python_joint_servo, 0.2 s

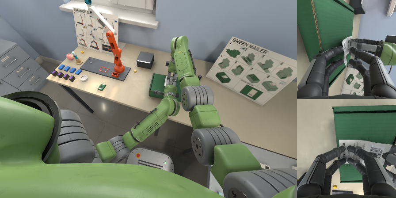R joints -18 43 29 26 139 121 -25, 647 -13 94, 1 0 -100, -100 -4 -1, 3, tips 18 -9 146, 18 10 147, -18 10 146, -18 -8 146. L joints -40 -12 27 97 119 78 21, 559 -16 117, 87 3 -50, 50 2 87, 14, tips 18 15 146, 18 -15 146, -18 -14 146, -18 14 146. Torso joints 633. Base. Camera 97 16 723, 48 12 -87, 24 -97 0
right.servo_j([-0.315, 0.754, 0.504, 0.456, 2.418, 2.106, -0.443])
right.gripper.move(0.003)
right.move_thumb(0.018, -0.009, 0.146)
right.move_index(0.018, 0.010, 0.147)
right.move_middle(-0.018, 0.010, 0.146)
right.move_ring(-0.018, -0.008, 0.146)
left.servo_j([-0.703, -0.210, 0.477, 1.687, 2.070, 1.354, 0.369])
left.gripper.move(0.014)
left.move_thumb(0.018, 0.015, 0.146)
left.move_index(0.018, -0.015, 0.146)
left.move_middle(-0.018, -0.014, 0.146)
left.move_ring(-0.018, 0.014, 0.146)
torso.move(0.633)
base.move(0.000, 0.000, 0.000)

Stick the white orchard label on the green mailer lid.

right.servo_j([-0.314, 0.756, 0.494, 0.452, 2.422, 2.100, -0.440])
right.gripper.move(0.004)
right.move_thumb(0.018, -0.010, 0.146)
right.move_index(0.018, 0.010, 0.146)
right.move_middle(-0.018, 0.011, 0.147)
right.move_ring(-0.018, -0.014, 0.148)
left.servo_j([-0.703, -0.209, 0.478, 1.686, 2.070, 1.355, 0.368])
left.gripper.move(0.022)
left.move_thumb(0.018, 0.016, 0.147)
left.move_index(0.018, -0.022, 0.147)
left.move_middle(-0.018, -0.015, 0.146)
left.move_ring(-0.018, 0.015, 0.146)
